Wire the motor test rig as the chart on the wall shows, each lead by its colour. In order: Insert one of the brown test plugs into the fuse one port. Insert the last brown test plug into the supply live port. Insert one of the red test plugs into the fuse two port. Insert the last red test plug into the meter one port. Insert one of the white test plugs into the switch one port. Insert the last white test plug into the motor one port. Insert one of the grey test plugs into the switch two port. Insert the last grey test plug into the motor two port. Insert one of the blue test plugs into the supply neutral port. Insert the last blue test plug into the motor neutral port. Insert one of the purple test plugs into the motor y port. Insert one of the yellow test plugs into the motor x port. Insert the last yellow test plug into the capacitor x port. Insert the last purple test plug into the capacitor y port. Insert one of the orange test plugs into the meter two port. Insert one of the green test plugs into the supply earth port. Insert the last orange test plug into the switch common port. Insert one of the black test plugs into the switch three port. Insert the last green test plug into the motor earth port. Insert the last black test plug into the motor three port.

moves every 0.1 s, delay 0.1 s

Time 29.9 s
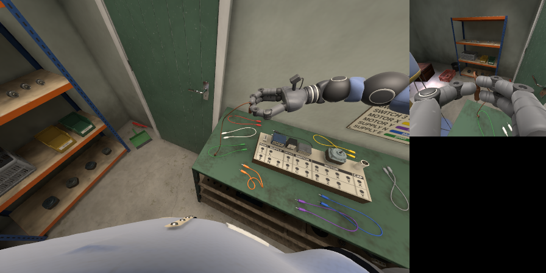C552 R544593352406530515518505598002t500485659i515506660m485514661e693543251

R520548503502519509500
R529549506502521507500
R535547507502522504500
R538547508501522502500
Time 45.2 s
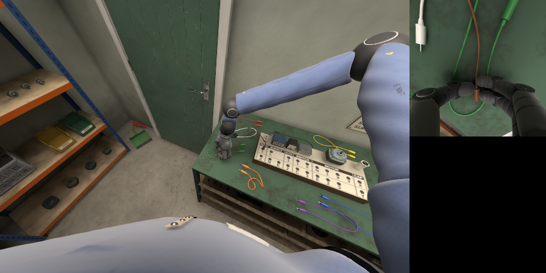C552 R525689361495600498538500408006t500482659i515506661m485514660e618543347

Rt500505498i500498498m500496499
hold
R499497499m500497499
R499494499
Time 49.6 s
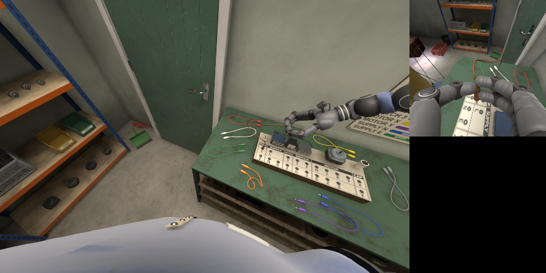C552 R595624355422557525534505594002t500485659i515505660m485513661e696553227

R510524495508530517500
R506526495509528515500
R502528496510524512500
R500530498510524511500
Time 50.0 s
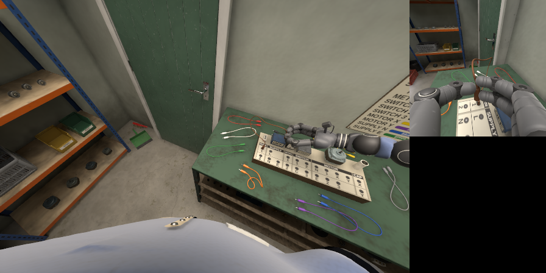C552 R599636354429535561567507574002t500485659i515505660m485513661e695558207

R500530499510523510500
R498534499510521508500
R496537500509519506500e501523540
R494538502508517505500
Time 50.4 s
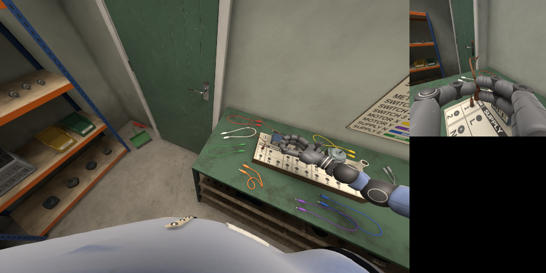C552 R600650355449518584586508551002t500485659i515505660m485513661e695565215

R493533506506511503500
R491528507503506501500
R493517506
R495509503501501500500
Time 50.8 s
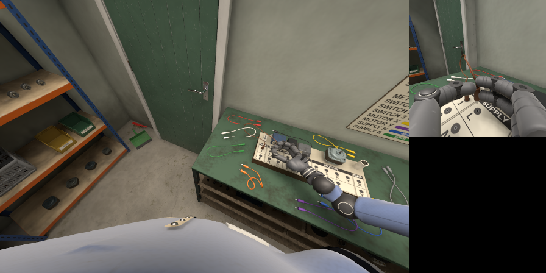C552 R599662357457512590590509542001t500485659i515505660m485513661e694575229

hold
R497499500
hold
hold
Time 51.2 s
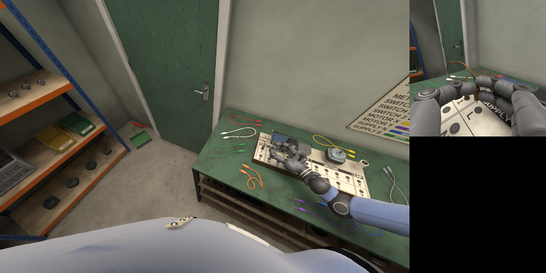C552 R598663358458511590590509542001t500485659i515505660m485513661e694577231

hold
hold
hold
R501504497499500499500
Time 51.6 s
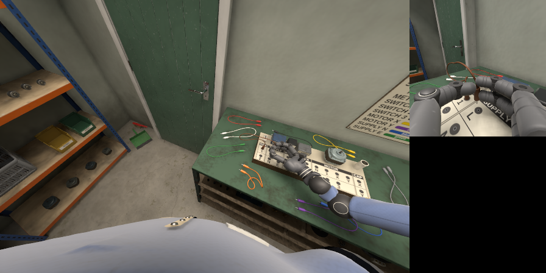C552 R598663358458511590590509542001t500485659i515505660m485513661e694577231

R503508495499500498500
R502507497499500498500
R499504501
R497503503
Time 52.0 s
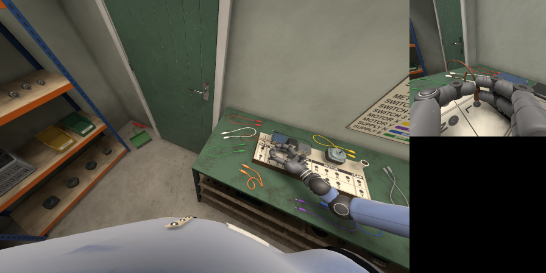C552 R599667358458514590591507542001t500485659i515505660m485513661e694577231

R497503502
R498503501e499505500
R499502500e499506496
R499502499e499505497
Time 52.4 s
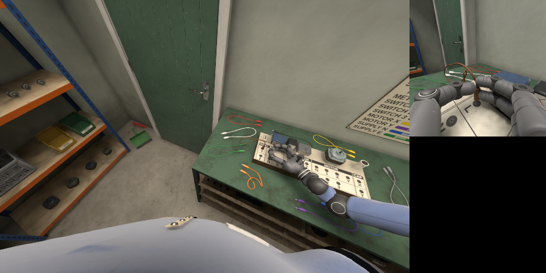C552 R599668358458514590591507542001t500485659i515505660m485513661e693579231

R499502498e499504497
R499502499e500503496
Re500501499
hold
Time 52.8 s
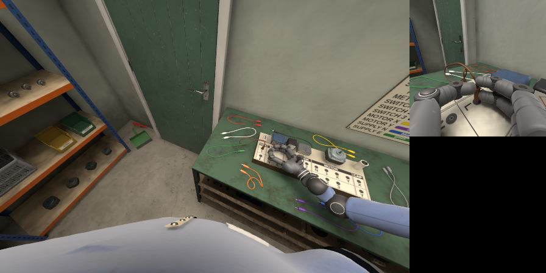C552 R599670358458514590591507542001t500485659i515505660m485513661e693580231

hold
hold
hold
R499499499t500508496i500494497m500492496
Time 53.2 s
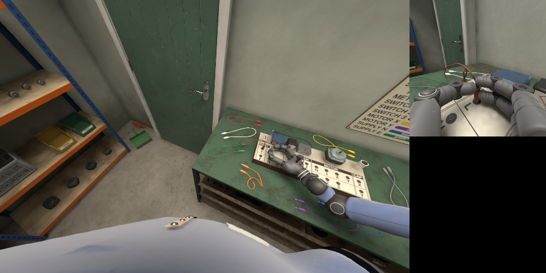C552 R599670358458514590591507542001t500485659i515505660m485513661e693580231

R499500499t500513492i500490494m500488493
R499502499t500516490i500488493m500486492
R499505498
R499507498m500485492
R499508498t500516490
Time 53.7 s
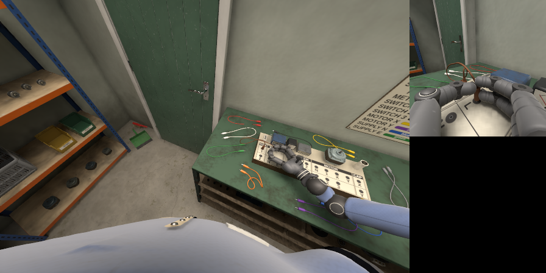C552 R599671358458513590591507542000t500486659i515504659m485513661e693581232

R498506499i500489493
R498505500
R499506499
hold
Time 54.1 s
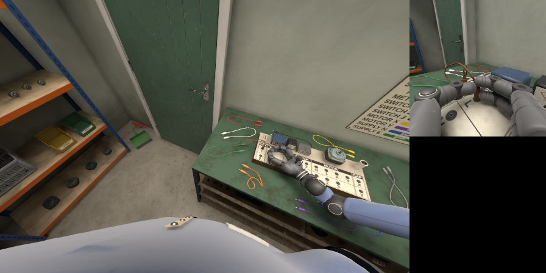C552 R599671359458513590591507542000t500486659i515503659m485513661e693582232

hold
R499502499t500514491i500491494m500486492
R499499499t500506495i500501497m500495495
R499499498t500496499i500513500m500504498
